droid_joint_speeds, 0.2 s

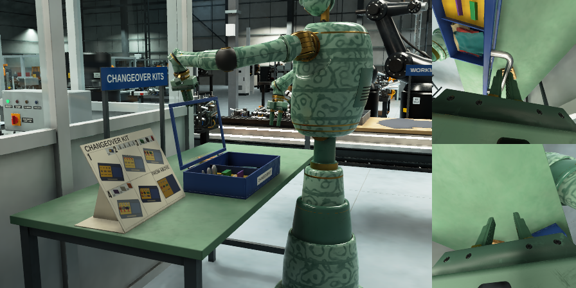R joints 85 53 -118 113 90 -60 6, 369 -226 191, 4 17 -98, -97 26 0, 40. L joints 73 55 -69 73 132 -109 -28, 500 365 337, -4 -31 -95, 98 16 -10, 10. Torso joints 519. Base. Camera -710 1939 504, 55 -81 -17, -83 -56 -1

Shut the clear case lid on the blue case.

[0.00, 0.00, 0.00, 0.00, 0.00, 0.00, 0.00, 0.63, -0.08, 0.40, 0.02, 0.75, 0.02, 0.14, 0.27, 0.93, 0.000, 0.000, 0.000, 0.00]
